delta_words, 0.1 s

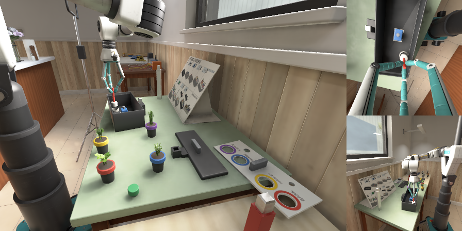R -307 245 846, -5 100 -1, -100 -5 -8, 5, tips 0 -9 199, 8 5 200, -7 4 200. Base. Camera 362, 0 41 91, 100 -1 0

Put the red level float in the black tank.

R right 3 down 3 tipnear 1 tipleft 2 close 5t500509497i488491494m513494494 B500500500
